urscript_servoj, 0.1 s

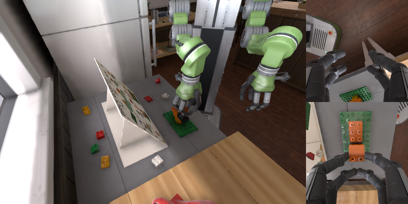R joints -21 24 29 52 131 133 13, 573 -4 108, 0 0 -100, -76 65 0, 26, tips 18 -21 147, 18 21 146, -18 6 142, -18 -6 142. L joints 5 -22 66 68 117 151 -48, 449 234 119, -3 0 -100, 94 35 -3, 46, tips 19 31 147, 18 -31 147, -18 -30 146, -18 31 146. Torso joints 695. Base. Camera 1030 61 559, -68 -32 -66, -39 92 -5
servoj([-0.3739, 0.4173, 0.5092, 0.9127, 2.2819, 2.3284, 0.2279]) # right
rq_move(203) # right
set_thumb([0.018, -0.021, 0.147]) # right
set_index([0.018, 0.021, 0.146]) # right
set_middle([-0.018, 0.006, 0.142]) # right
set_ring([-0.018, -0.006, 0.142]) # right
servoj([0.0951, -0.3819, 1.1518, 1.1883, 2.0465, 2.6335, -0.8295]) # left
rq_move(163) # left
set_thumb([0.019, 0.031, 0.147]) # left
set_index([0.018, -0.031, 0.147]) # left
set_middle([-0.018, -0.030, 0.146]) # left
set_ring([-0.018, 0.031, 0.146]) # left
set_torso([0.695])
set_base([0.000, 0.000, 0.0000])

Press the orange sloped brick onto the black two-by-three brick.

servoj([-0.3729, 0.4168, 0.4789, 0.9239, 2.3088, 2.2814, 0.2656]) # right
rq_move(233) # right
set_thumb([0.018, -0.008, 0.142]) # right
set_index([0.017, 0.002, 0.139]) # right
set_middle([-0.018, 0.003, 0.140]) # right
set_ring([-0.018, -0.003, 0.140]) # right
set_thumb([0.019, 0.030, 0.147]) # left
set_index([0.018, -0.032, 0.147]) # left
set_middle([-0.018, -0.031, 0.146]) # left
set_ring([-0.018, 0.031, 0.147]) # left
set_base([0.000, 0.000, -0.0001])
